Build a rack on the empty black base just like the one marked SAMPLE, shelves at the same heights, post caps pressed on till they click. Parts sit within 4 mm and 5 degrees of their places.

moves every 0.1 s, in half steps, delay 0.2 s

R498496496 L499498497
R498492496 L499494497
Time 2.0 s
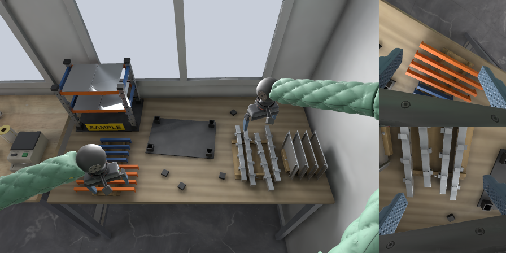C553 R566717410500600500404500471110e637601322 L419720344500600500404500471110e315653273

R499480497e485488516 L498482496e505490508
R499464497e485472516 L498466496e503474507
R499450497e486460515 L499452497e505462508
R499446494e489460514 L499448497e505460508
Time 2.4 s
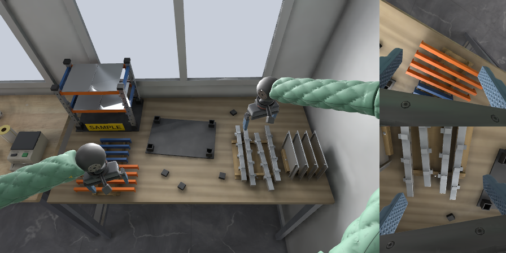C553 R566714410500600500404500471110e637597322 L419717344500600500404500471110e315649273

R500444496e488458516 L499446497e505458508
R499448497e485456516 L499450497e505458508
R499454497e484460518 L499456497e505462508
R499454497e485460516 L497456498e505462508
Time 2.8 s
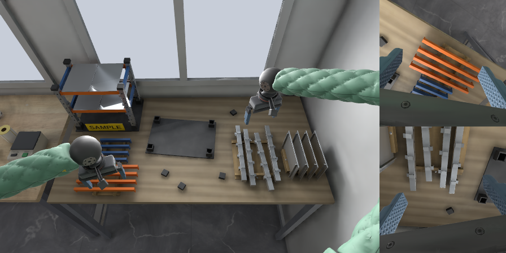C553 R566703410500600500404500471110e637588321 L419706343500600500404500471110e315640273

R499456497e485462516 L497458498e505462508
R498458496e485466516 L499460497e505466508
R499460494e487468518 L500460496e505468508
R500462496e485464519 L500462496e505468508
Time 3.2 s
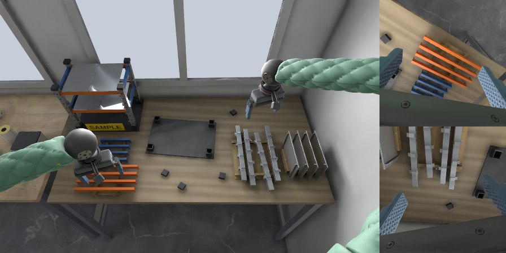C553 R566695410500600500404500471110e637579321 L419698344500600500404500471110e315631273

R499470497e482466524 L498470496e505470508
R498480496e482480522 Le505484508
R498492496
L499498497
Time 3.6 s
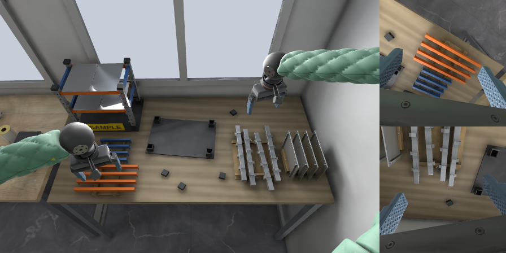C553 R566689410500600500404500471110e637572322 L419692344500600500404500471110e315624273

hold
hold
hold
B502502498
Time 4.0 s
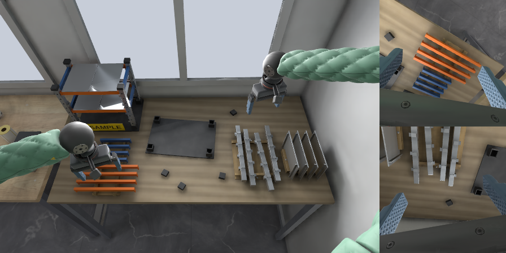C553 R566689410500600500404500471110e637573322 L419692344500600500404500471110e315624273

L498498496 B505506495
B509510490
B513515485
B517520481
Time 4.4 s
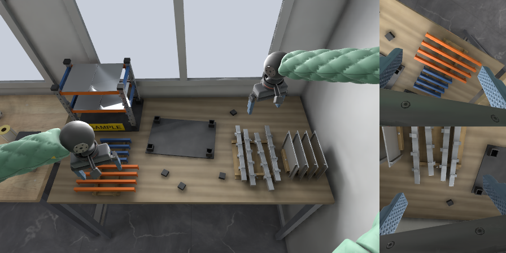C553 R567689409500600500404500473110e635572321 L419692346500600500404500472110e313625277

B520523477
B523527474
B526530471
B529532468
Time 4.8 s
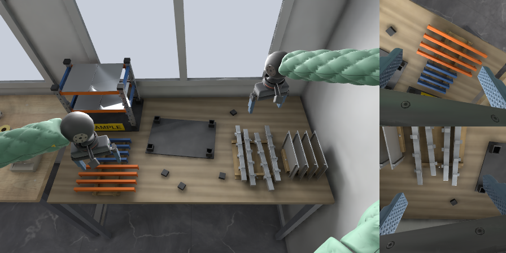C553 R568689410500600500402500479110e631572317 L416692356500600500402500479110e307625293

B531534466
B533536464
B533536464
B533537464
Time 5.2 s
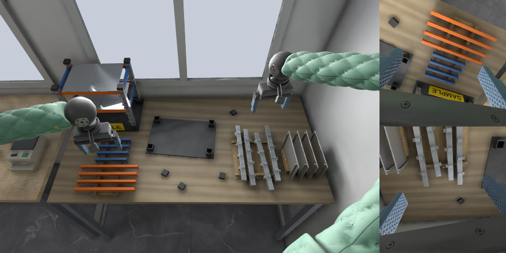C553 R572689410500600500401500489110e625573311 L415692371500600500401500488110e300625320

B532536465
B532536465
B530534467
B527530470
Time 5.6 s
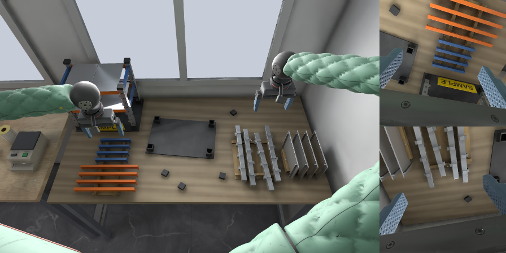C553 R575689409500600500400500499110e618573305 L415692387500600500400500499110e295624349

B524528473
B521525476
B518521480
B515516484
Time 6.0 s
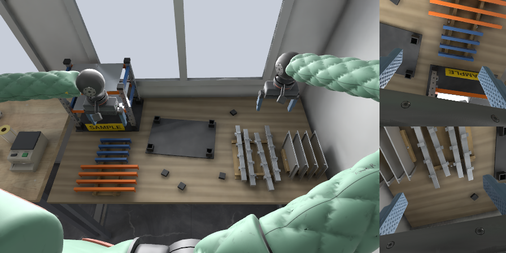C553 R577689409500600500400500507110e612573301 L416692400500600500400500507110e293624371

B510511489
B506507493
hold
hold
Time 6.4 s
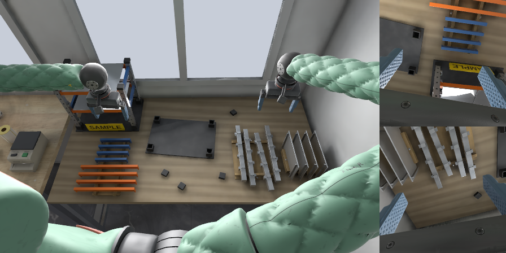C553 R578689409500600500401500511110e609573299 L417692405500600500401500511110e293624381

hold
hold
hold
hold
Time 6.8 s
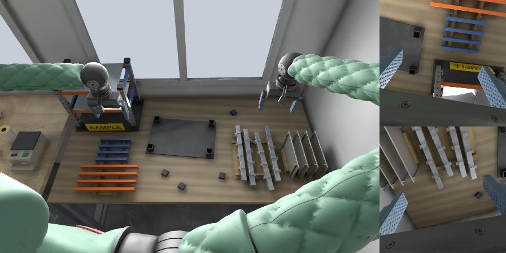C553 R579689408500600500401500511110e609573299 L417692405500600500401500511110e293624381

hold
hold
hold
R498496496500500500460 L487516501500496500460
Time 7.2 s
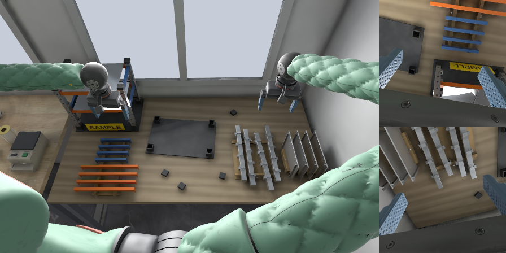C553 R578689409500600500401500511110e608572300 L417692405500600500401500511110e293625381

R498496496500500500460 L475536510500492500460
R497496498500500500460 L465548514500484500460
R497496498500500500460 L465548514500474500460
R497496498500500500470 L468546513501466498462
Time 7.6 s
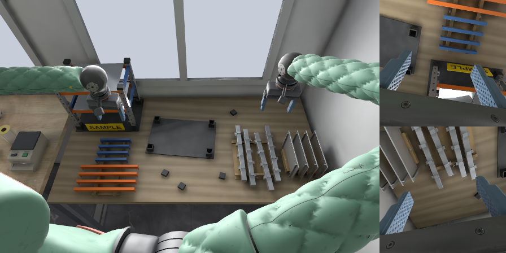C553 R578689408499600500401499511070e608573300 L413699407500600500400500504070e290628379

L474542512501462498500
L476538511502462501500
L479540510502462501500
L479540510500460500500e501520498
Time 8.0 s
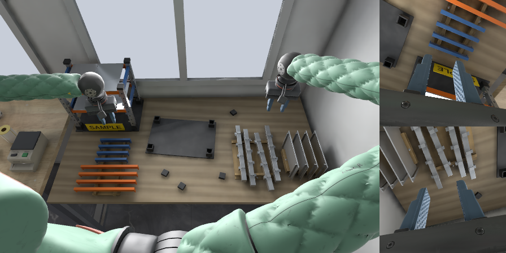C553 R578689408499600500401499511040e609573300 L407708410500600500402500478032e287633376

L479540510500460500500
L481540512500462500500
L483540513501462498500
L484540514501460498500
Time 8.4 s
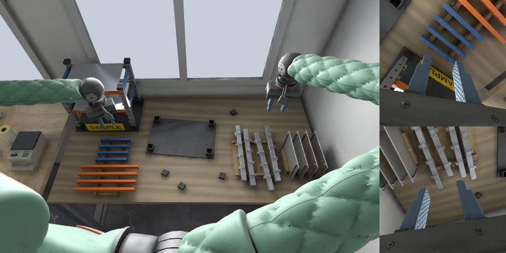C553 R578689408499600500401499511040e609573300 L404718413499600500413499451032e286637374

L485542512500460500500
L485540512502462501500
L485540512502462501500
L484540514500462500500
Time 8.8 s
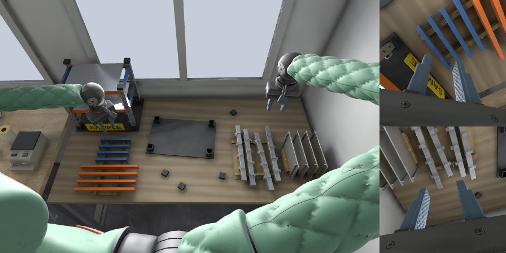C553 R578689408499600500401499511040e609573300 L401727416500600500431500428032e285643373

L483540515500462500500
L481540514501462498500e509522501
L480540513501460498500
L480540516502460501500
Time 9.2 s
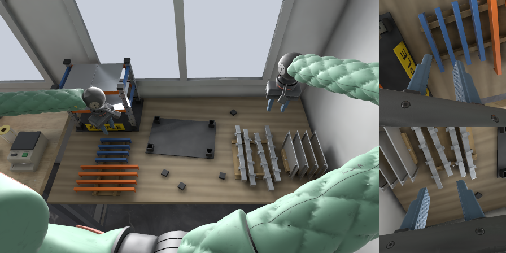C553 R578689408499600500401499511040e609573300 L398736420500600499454499411032e285648372

L480538516502462501500
L481540514500462500500
L481536514501464498500
L485530512501468498500
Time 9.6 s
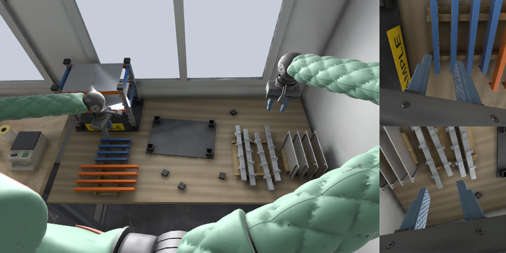C553 R578689408499600500401499511040e609573300 L394745424499600500481500402032e285652370

L486522510502474501500
L492512505
L497504498500496500500
hold
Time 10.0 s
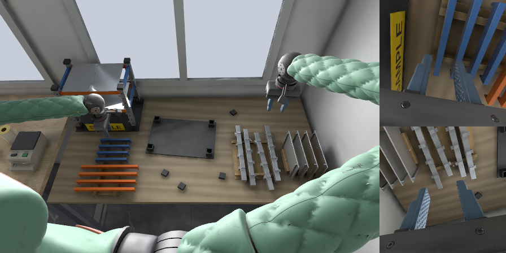C553 R578689408499600500401499511040e609573300 L392750426499600500499500400032e285655370

hold
L498496499
hold
R495494497 L497496498
R496492495 L495494497
R496492495
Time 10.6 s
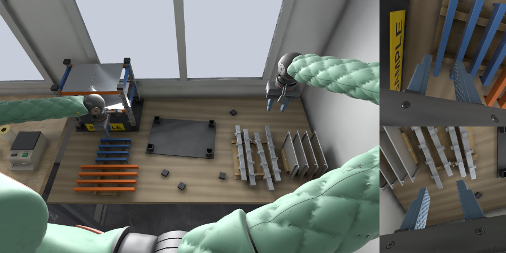C553 R578689408499600500401499511040e609573300 L392750426500600500499500400032e285655369

hold
hold
hold
R498496496501500498500 L498498499
R499496497
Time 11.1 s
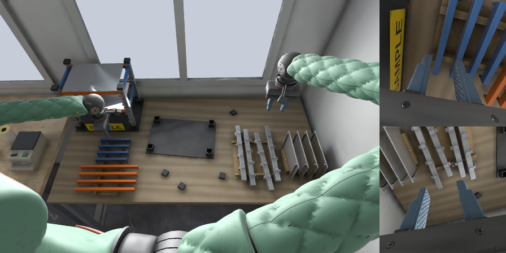C553 R578689408499600500401499511040e609572300 L391750426500600500499500400032e285655369

R505498496501500498500
R512502496504498498500
R517504496508498495500
R522506495509498494500
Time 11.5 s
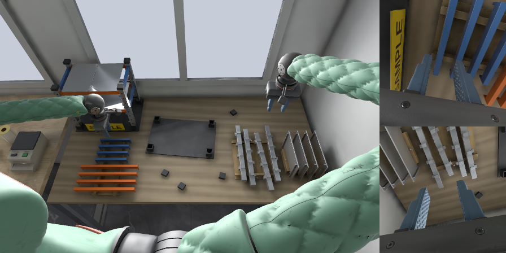C553 R579689408501600501401500510040e609573299 L391750426500600500499500400032e285655369

R528508494509496494500
R530512493509494494500
R533512493513494491500
R536514492514494490500
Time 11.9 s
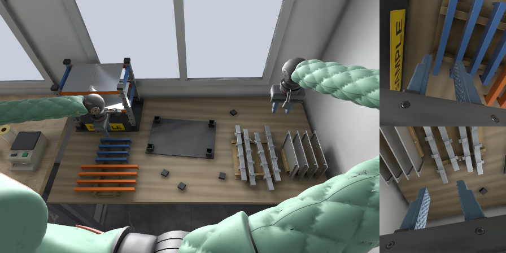C553 R585692407505600508400504508040e611575295 L391750426500600500499500400032e285655369

R539516491515492491500
R539518491515490491500e507514493
R539518491516490489500e506514494
R538520489519488488500e507514488
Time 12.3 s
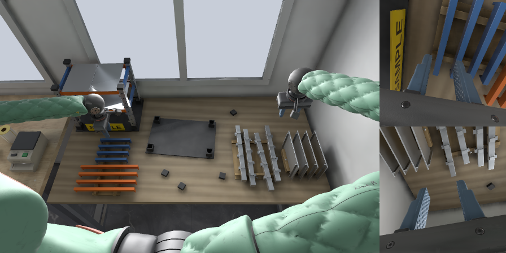C553 R593696406510598519401510502040e614578288 L391750426500600500499500400032e285655369

R535524486519484488500
R530522486521482490500
R525522487521482490500e512526481
R522524488523480491500e511524483
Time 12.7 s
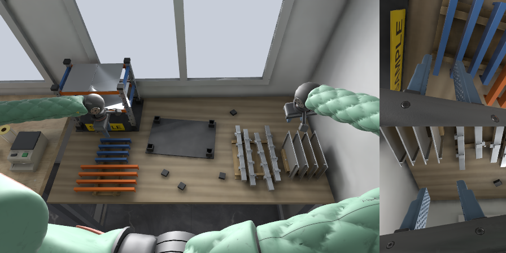C553 R601702405515593533402518493040e618583280 L391750426500600500499500400032e285655369

R514520490523476491500e510526485
R505518492523472491500e511530479
R497514493524470492500e510534480
R491504499527470491500e511532476
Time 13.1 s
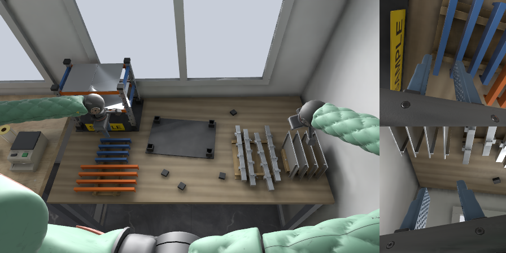C553 R605707403514585550406527480040e621590271 L391750426500600500499500400032e285655369

R487492506530466490500e509534478
R484480514532462490500e508538479
R482466522535460486500e507538481
R480458520536460485500e508544477
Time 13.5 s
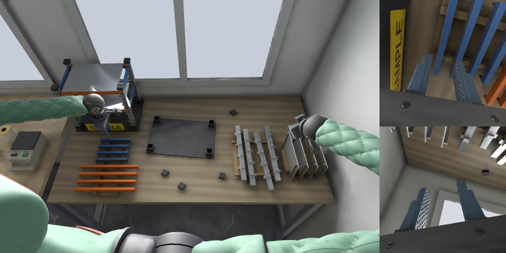C553 R602707405504572569415539464040e623598263 L391750426500600500499500400032e285655369

R473456516536458485500e507548478
R466460509534454484500e507552478
R460468500530454483500
R455472493528454482500
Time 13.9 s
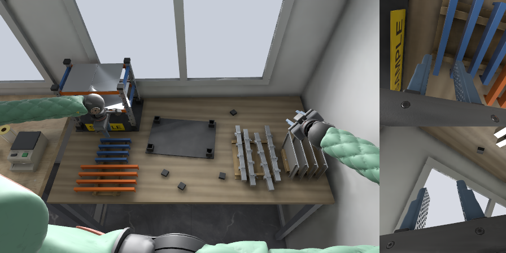C553 R597700410487553583434558452040e625607256 L391750426500600500499500400032e285655369

R450480485527452479500
R447488476524450477500
R445498468522450476500e500548493
R445506463519450477500e499562487
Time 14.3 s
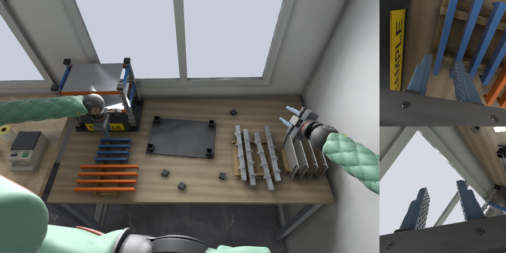C553 R587697410464541584462576446040e625617251 L391750426500600500499500400032e285655369

R447516457518452476500
R453524451517452473500
R454532450514452471500e494590484
R457542452511454471500e490604486
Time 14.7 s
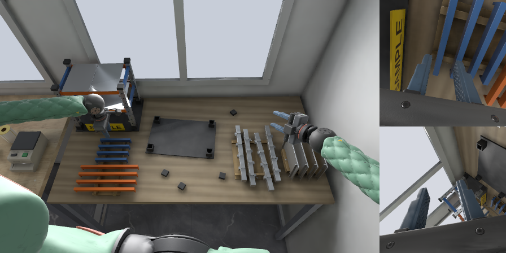C553 R576701404444539573496587450040e625627249 L391750426500600500499500400032e285656369

R461550457508456469500e487604494
R467552463506458468500e486596508
R473556464504458467500e485590512
R481560467503460466500e483586515
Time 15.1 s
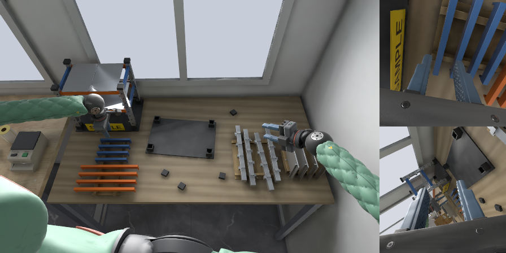C553 R568712396433550555531586460040e624643247 L392750426500600500499500400032e285655369

R488560471500464467500e482580517
R494560472498466466500e482578522
R499560476498466466500e481576523
R504556479496468465500e480572528
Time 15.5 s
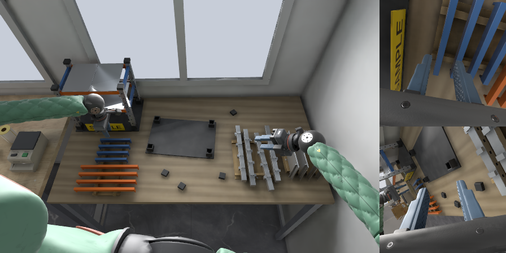C553 R565726390434566536560575473040e621656249 L391750426500600500499500400032e285655369

R508552484496472465500e479566529
R512548489495476466500e479562529
R515544491495478466500e478560531
R519540493493480467500e478558531
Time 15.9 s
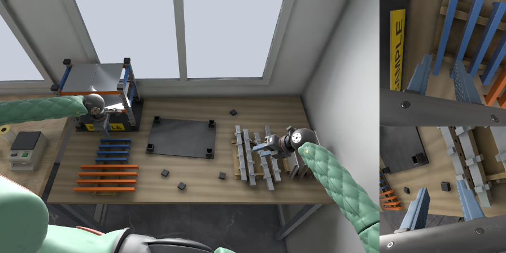C553 R567738388446582521581557486040e618667253 L391750426500600500499500400032e285655369

R521534497494482468500e479554534
R519528500493484470500e478552536
R518522502494486472500e479546534
R519516503494488472500e479542534
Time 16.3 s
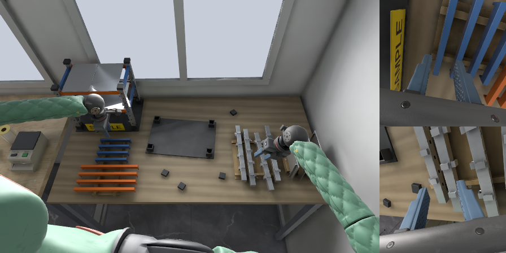C553 R571746387464593511593536496040e615675258 L391750426500600500499500400032e285655369

R519514503495490473500e480540532
R518512505496492476500e481538530
R517508503495494478500e481534530
R514504504496494481500e482530532
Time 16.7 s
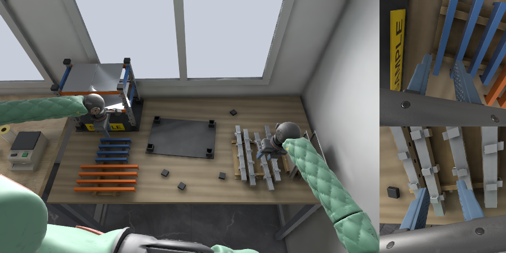C553 R576750388481598505598519503040e612681262 L391750426500600500499500400032e285655369

R513500506496494483500e484528530
R510502504497496486500e484526525
R508500503497498486500e485524524
R508498503498498489500e488520523
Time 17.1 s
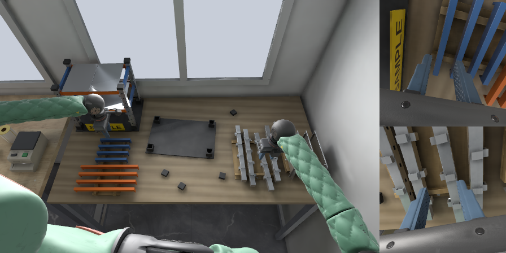C553 R579751390493600502600507506040e610685265 L391750426500600500499500400032e285655369

R504496500498498492500e490518520
R503496499
R501496498499500497500
hold
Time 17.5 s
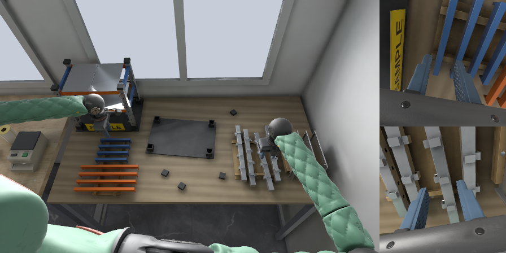C553 R580752391499600500600501507040e609686267 L391750426500600500499500400032e285655369

hold
R497500501
R496516510
R495532518
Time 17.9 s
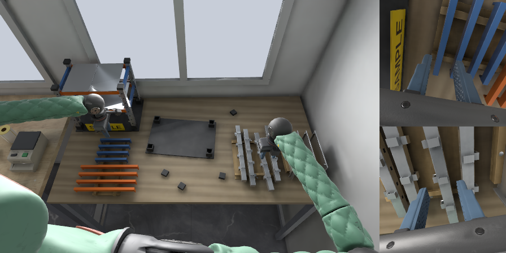C553 R581752391500600500600500507040e609686267 L391750426500600500499500400032e285655369

R494546525501500498500
R496554526
R495552518
R497542508
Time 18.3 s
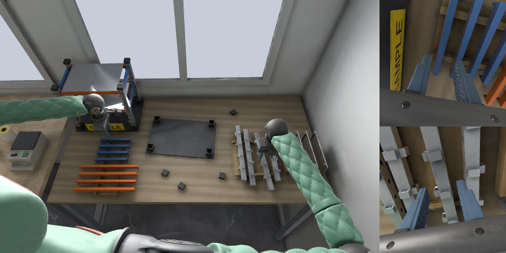C553 R580761396500600500600500507040e605693272 L391750426500600500499500400032e285656369

R496532500
R499522497
R499510497
R498502499
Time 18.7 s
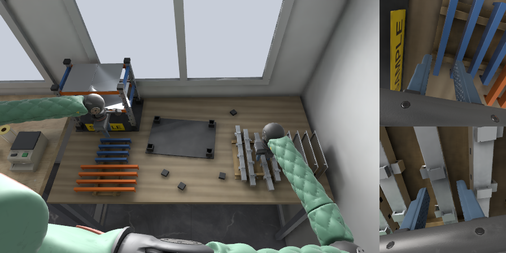C553 R580769397500600500600500507040e602696273 L391750426500600500499500400032e285655369

hold
R497498498500500500460
hold
hold
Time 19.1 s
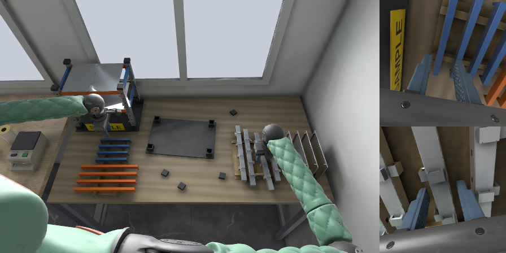C553 R580770397500600500600500507040e602696273 L391750426500600500499500400032e285655369

hold
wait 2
R498486499
R498472499e494504510
R494454501e497500512
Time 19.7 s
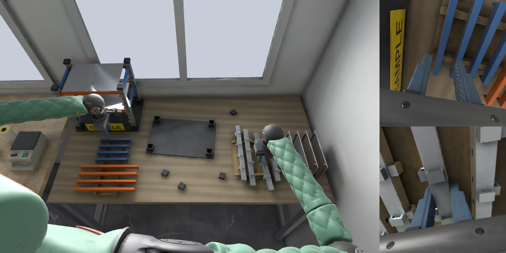C553 R580770397500600500600500507022e602696273 L391750426500600500499500400032e285655369

R486440503502498501500e500496514
R469436511505496503500
R448440522509492508500
R430446532515488514500
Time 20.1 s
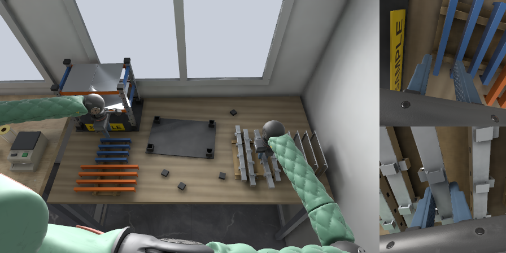C553 R578761398500600501600500508022e603694273 L391750426500600500499500400032e285655369

R419450539519484519500
R413452540522480521500
R409452542524478522500
R411452540523480524500e468536527
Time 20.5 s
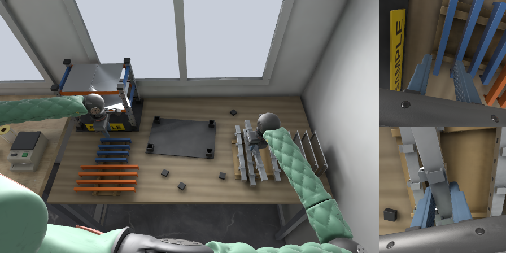C553 R563751405488599512598510518022e601697276 L391750426500600500499500400032e285655369

R411452540523480524500e462542530
R411454540524480522500
R411454540524480522500
R408456541526478523500
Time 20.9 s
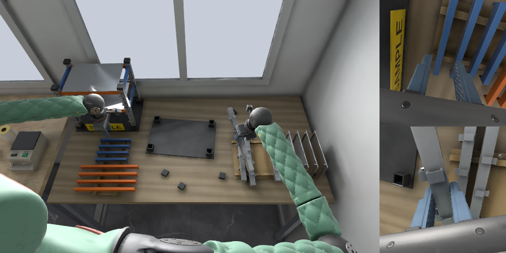C553 R545742415470592524591521535022e596703280 L391750426500600500499500400032e285655369

R408460541524478525500
R411462540523480524500
R411464540524480522500e442546546
R408466541524480522500
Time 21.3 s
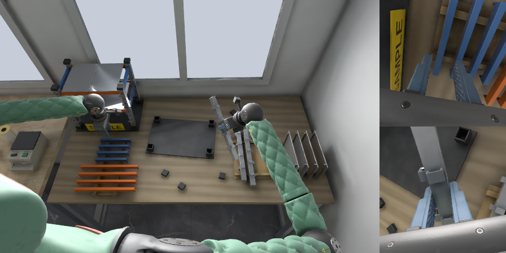C553 R526734424450580533580527553022e588710286 L391750426500600500499500400032e285655369

R406470540523480524500
R409472542524480522500
R407476543526480523500
R409478542524480522500e418542555
